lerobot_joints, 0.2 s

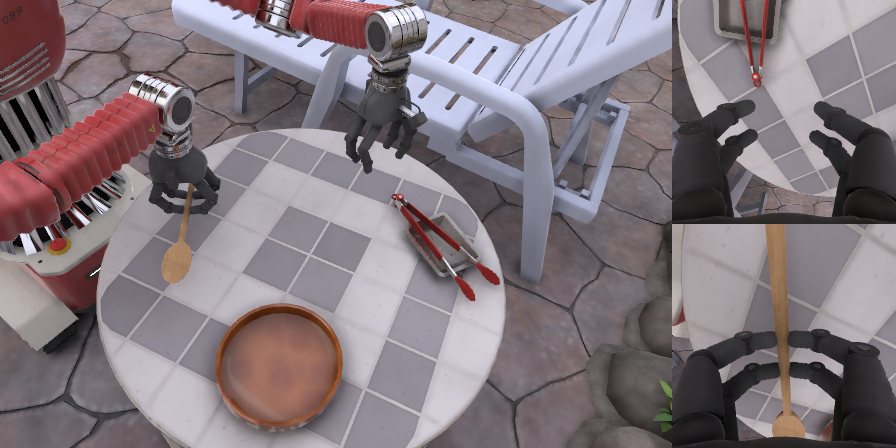R joints 108 2 -96 101 74 -87 62, 475 100 425, 1 0 -100, 79 61 1, 6, tips 18 -12 129, 18 10 129, -18 11 130, -18 -11 130. L joints 90 43 -39 81 61 -106 94, 715 369 516, 7 -3 -100, -32 -95 0, 61, tips 18 39 147, 18 -38 147, -18 -38 147, -18 38 147. Torso joints 22. Camera 985 -224 1092, -31 55 -78, 81 58 8
{"right_j1.pos": 107.7, "right_j2.pos": 2.5, "right_j3.pos": -95.6, "right_j4.pos": 101.0, "right_j5.pos": 74.1, "right_j6.pos": -86.7, "right_j7.pos": 62.0, "right_grip.pos": 5, "right_thumb_x.pos": 18.4, "right_thumb_y.pos": -11.9, "right_thumb_z.pos": 129.2, "right_index_x.pos": 18.4, "right_index_y.pos": 10.1, "right_index_z.pos": 129.2, "right_middle_x.pos": -18.4, "right_middle_y.pos": 10.9, "right_middle_z.pos": 129.8, "right_ring_x.pos": -18.4, "right_ring_y.pos": -10.6, "right_ring_z.pos": 129.7, "left_j1.pos": 89.7, "left_j2.pos": 42.6, "left_j3.pos": -39.5, "left_j4.pos": 80.7, "left_j5.pos": 60.6, "left_j6.pos": -106.2, "left_j7.pos": 93.6, "left_grip.pos": 48, "left_thumb_x.pos": 18.4, "left_thumb_y.pos": 38.5, "left_thumb_z.pos": 146.6, "left_index_x.pos": 18.4, "left_index_y.pos": -38.1, "left_index_z.pos": 146.6, "left_middle_x.pos": -18.4, "left_middle_y.pos": -38.0, "left_middle_z.pos": 146.6, "left_ring_x.pos": -18.4, "left_ring_y.pos": 38.1, "left_ring_z.pos": 146.7, "t1.pos": 21.7}

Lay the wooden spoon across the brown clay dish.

{"right_j1.pos": 109.5, "right_j2.pos": 5.9, "right_j3.pos": -95.0, "right_j4.pos": 96.3, "right_j5.pos": 76.4, "right_j6.pos": -85.0, "right_j7.pos": 45.4, "right_grip.pos": 0, "right_thumb_x.pos": 18.4, "right_thumb_y.pos": -4.1, "right_thumb_z.pos": 124.5, "right_index_x.pos": 18.4, "right_index_y.pos": -3.6, "right_index_z.pos": 120.6, "right_middle_x.pos": -18.4, "right_middle_y.pos": -3.7, "right_middle_z.pos": 121.1, "right_ring_x.pos": -18.4, "right_ring_y.pos": 4.3, "right_ring_z.pos": 121.0, "left_j1.pos": 89.7, "left_j2.pos": 42.6, "left_j3.pos": -39.5, "left_j4.pos": 80.6, "left_j5.pos": 60.5, "left_j6.pos": -106.2, "left_j7.pos": 93.6, "left_grip.pos": 48, "left_thumb_x.pos": 18.4, "left_thumb_y.pos": 38.7, "left_thumb_z.pos": 146.7, "left_index_x.pos": 18.4, "left_index_y.pos": -38.4, "left_index_z.pos": 146.6, "left_middle_x.pos": -18.4, "left_middle_y.pos": -38.4, "left_middle_z.pos": 146.6, "left_ring_x.pos": -18.4, "left_ring_y.pos": 38.5, "left_ring_z.pos": 146.8, "t1.pos": 21.7}
